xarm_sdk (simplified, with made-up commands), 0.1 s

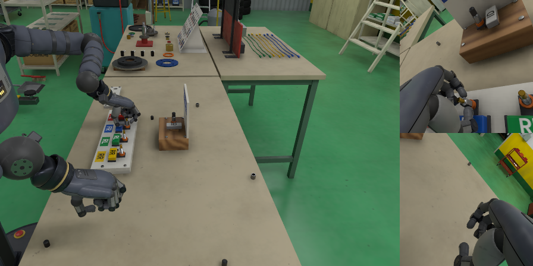R 399 -419 124, 6 1 -100, 96 26 6, 15, tips 17 26 106, 17 68 108, 7 44 74, -10 40 66, -21 39 59. L 466 97 38, 5 2 -100, -95 -30 -5, 8, tips 18 -30 107, 18 -63 108, 7 -44 74, -10 -41 66, -22 -39 60. Base. Camera 475 -926 621, 22 82 -52, 97 -24 3
right.set_servo_cartesian([399.2, -419.4, 123.7, 176.5, 0.3, 104.9])
right.set_gripper_position(130)
right.move_thumb(17.2, 25.9, 106.2)
right.move_index(17.5, 67.6, 107.7)
right.move_middle(6.6, 43.6, 73.8)
right.move_ring(-9.8, 40.1, 65.9)
right.move_little(-21.2, 38.7, 59.2)
left.set_servo_cartesian([465.6, 97.2, 37.8, -176.8, 0.0, -72.6])
left.set_gripper_position(72)
left.move_thumb(17.8, -30.4, 106.7)
left.move_index(17.8, -63.4, 108.4)
left.move_middle(6.5, -43.6, 73.8)
left.move_ring(-10.0, -40.5, 65.8)
left.move_little(-21.5, -39.4, 59.8)
base.move(0.0, 0.0, 0.0)

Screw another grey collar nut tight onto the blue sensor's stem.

right.set_servo_cartesian([399.3, -419.3, 123.7, 176.5, 0.3, 104.9])
right.set_gripper_position(127)
right.move_thumb(17.2, 25.2, 107.0)
right.move_index(17.5, 67.5, 107.6)
right.move_middle(6.6, 43.3, 73.4)
right.move_ring(-9.9, 40.2, 65.8)
right.move_little(-21.0, 38.7, 59.2)
left.set_servo_cartesian([465.6, 97.1, 38.2, -176.9, 0.0, -73.1])
left.set_gripper_position(27)
left.move_thumb(17.8, -33.1, 106.7)
left.move_index(18.7, -57.5, 108.4)
left.move_middle(6.5, -43.6, 74.0)
left.move_ring(-10.0, -40.5, 65.2)
left.move_little(-21.3, -39.4, 59.8)
base.move(-0.2, 0.0, 0.0)
